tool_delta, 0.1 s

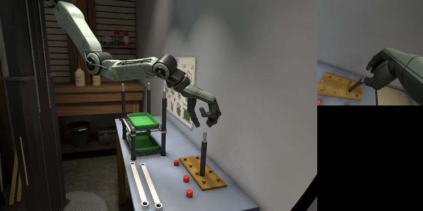R 176 241 749, 14 99 2, 99 -14 2, 26, tips 19 34 149, 31 79 150, 8 79 150, -13 48 79. Base. Camera 476, 0 23 97, 100 -2 0

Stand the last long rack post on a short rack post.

R492506506499499501501t500501500i500501500m500500500r500500500 B500500500
